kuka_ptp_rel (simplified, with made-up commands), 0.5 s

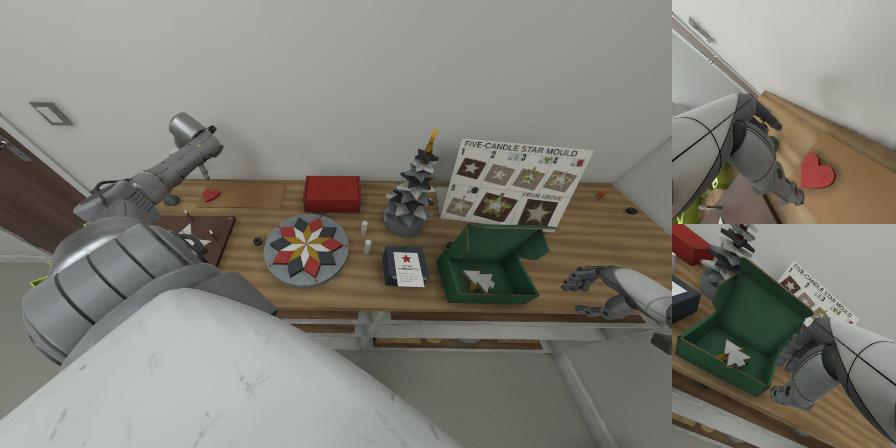R joints 23 68 -33 128 49 -52 28, 577 -280 206, 12 8 -99, 84 53 14, 29, tips 15 28 134, 24 74 136, 6 74 135, -12 74 131. L joints 0 67 4 67 31 -79 84, 373 907 137, 0 0 -100, 20 -98 0, 63, tips 10 3 134, 16 -106 135, 7 -47 80, -11 -44 71. Torso joints 843. Base. Head 36 51. Camera 115 46 695, 51 37 -78, 59 -81 0

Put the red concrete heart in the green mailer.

R: PTP_REL {A1 0.00, A2 0.07, A3 0.06, A4 0.07, A5 0.06, A6 -0.01, A7 0.03}
R: GRIP(29.9)
L: PTP_REL {A1 5.05, A2 -4.57, A3 -6.76, A4 -10.33, A5 -2.85, A6 6.48, A7 3.95}
L: GRIP(63.3)
